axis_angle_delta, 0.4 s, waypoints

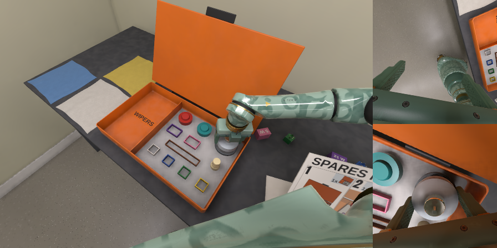R 390 -271 44, 8 -2 -100, -31 -95 0, 78. L 438 364 401, 0 0 -100, 0 -100 0, 110. Base. Head -17 54. Camera 118 -22 618, 56 -17 -81, -29 -96 0

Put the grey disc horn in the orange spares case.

right position: 0.0 0.0 -0.8; gripper: 7.2
left position: 0.0 0.0 0.0
base: 0.0 0.0 0.0
head: 0.1 0.0
